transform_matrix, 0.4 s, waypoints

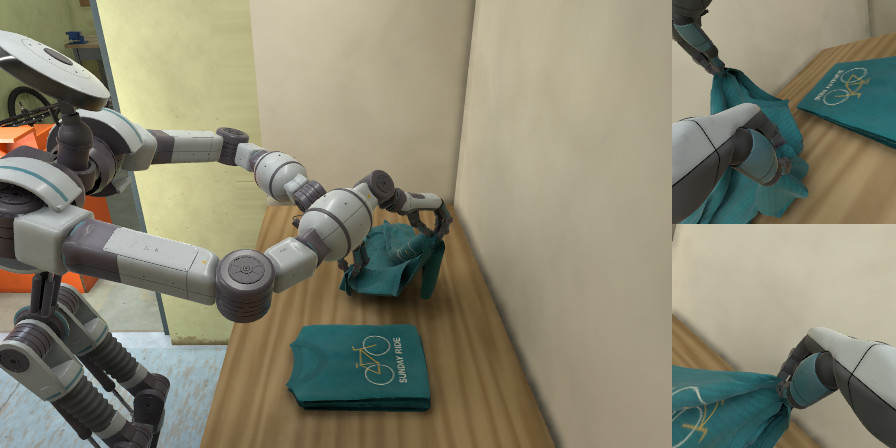R 965 133 274, 34 9 -94, 91 24 35, 0, tips 23 53 151, 29 73 154, 6 72 154. L 731 183 116, 8 -4 -100, -91 41 -9, 0, tips 23 -53 150, 29 -74 154, 6 -71 153. Base. Camera 709 -1120 994, -1 88 -48, 100 0 -1
right matrix: -0.258 0.906 0.337 0.965 0.966 0.242 0.090 0.133 0.000 0.349 -0.937 0.274; gripper: 0.000; thumb: 0.023 0.053 0.151; index: 0.029 0.073 0.154; middle: 0.006 0.072 0.154
left matrix: -0.414 -0.907 0.077 0.731 -0.910 0.412 -0.038 0.183 0.003 -0.086 -0.996 0.116; gripper: 0.000; thumb: 0.023 -0.053 0.150; index: 0.029 -0.074 0.154; middle: 0.006 -0.071 0.153
base: 0.000 0.000 0.000

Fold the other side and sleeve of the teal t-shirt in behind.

right matrix: -0.329 0.864 0.380 0.961 0.944 0.300 0.135 0.131 0.002 0.404 -0.915 0.322; thumb: 0.025 0.075 0.141; index: 0.029 0.055 0.147; middle: 0.006 0.064 0.150
left matrix: -0.360 -0.918 0.165 0.714 -0.933 0.355 -0.062 0.196 -0.002 -0.176 -0.984 0.193; thumb: 0.025 -0.074 0.141; index: 0.030 -0.056 0.147; middle: 0.006 -0.065 0.150
